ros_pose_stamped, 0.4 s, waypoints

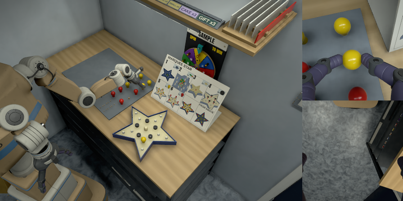R 347 -20 364, 0 0 -100, 0 100 0, 126, tips 0 -74 146, 0 74 147. L 315 738 61, 30 46 -84, 84 -54 0, 22, tips 0 19 146, 0 -20 146. Base. Camera 777 -189 1158, -25 58 -77, 91 41 1
right_pose: {position: {x: 0.3466, y: -0.0203, z: 0.3636}, orientation: {x: 0.000, y: -1.000, z: 0.001, w: 0.001}}
right_gripper: {position: 0.1261}
right_thumb: {thumb_x: 0.0000, thumb_y: -0.0744, thumb_z: 0.1461}
right_index: {index_x: 0.0000, index_y: 0.0736, index_z: 0.1467}
left_pose: {position: {x: 0.3150, y: 0.7382, z: 0.0612}, orientation: {x: -0.842, y: -0.458, z: -0.250, w: 0.136}}
left_gripper: {position: 0.0223}
left_thumb: {thumb_x: 0.0000, thumb_y: 0.0188, thumb_z: 0.1457}
left_index: {index_x: 0.0000, index_y: -0.0201, index_z: 0.1463}
base: {forward: 0.0000, left: 0.0000, turn_left: 0.000}

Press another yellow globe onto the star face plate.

right_pose: {position: {x: 0.3468, y: -0.0210, z: 0.3635}, orientation: {x: 0.000, y: -1.000, z: 0.001, w: 0.000}}
left_pose: {position: {x: 0.4122, y: 0.6179, z: 0.0909}, orientation: {x: -0.900, y: -0.332, z: -0.266, w: 0.097}}
left_gripper: {position: 0.0073}
left_thumb: {thumb_x: 0.0000, thumb_y: 0.0062, thumb_z: 0.1410}
left_index: {index_x: 0.0000, index_y: -0.0003, index_z: 0.1384}
base: {forward: -0.0003, left: -0.0002, turn_left: 0.000}
